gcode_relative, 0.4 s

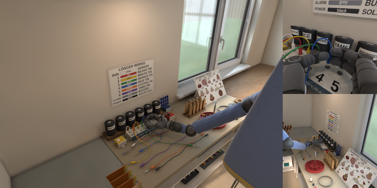R 905 24 90, 86 50 -6, 50 -86 11, 2, tips 0 -14 159, 15 10 159, -15 11 160. Base. Camera -91 650 937, 76 -45 -46, -52 -85 -3

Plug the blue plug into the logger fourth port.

G91 G1 X1.5 Y0.2 Z-9.5 A0.0 B0.0 C0.0 S0.0
